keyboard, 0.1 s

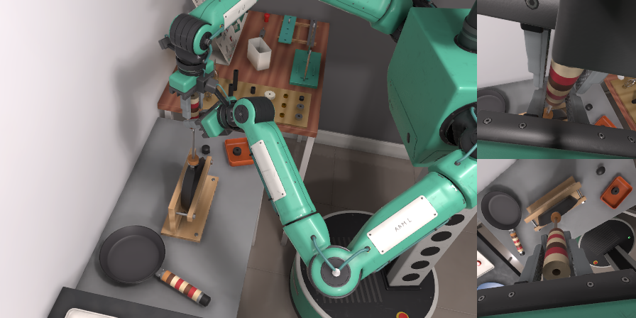R -68 735 821, 0 100 0, 56 0 83, 38. L -67 772 820, -68 57 46, 56 -1 83, 27. Base. Camera 1145, 5 74 67, 100 -6 0

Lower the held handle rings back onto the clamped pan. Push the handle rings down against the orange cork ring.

R> s1 x11 L> x10
